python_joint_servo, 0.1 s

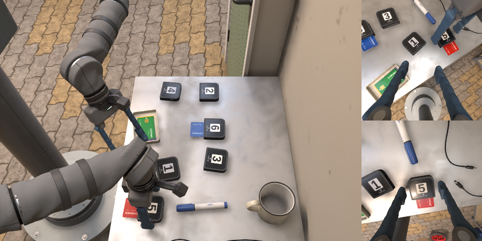R joints 85 41 -101 82 115 -90 63, 597 -265 851, 0 0 -100, 9 -100 0, 86. L joints 77 10 -91 102 77 -90 90, 513 -124 900, 41 -26 -87, -53 -85 0, 70. Camera 778 -561 1702, -15 55 -82, 98 19 -5
right.servo_j([1.482, 0.711, -1.758, 1.429, 2.004, -1.570, 1.102])
right.gripper.move(0.086)
left.servo_j([1.336, 0.174, -1.597, 1.786, 1.341, -1.565, 1.577])
left.gripper.move(0.070)

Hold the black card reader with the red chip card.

right.servo_j([1.482, 0.707, -1.759, 1.423, 2.009, -1.575, 1.102])
left.servo_j([1.336, 0.175, -1.596, 1.786, 1.341, -1.564, 1.576])
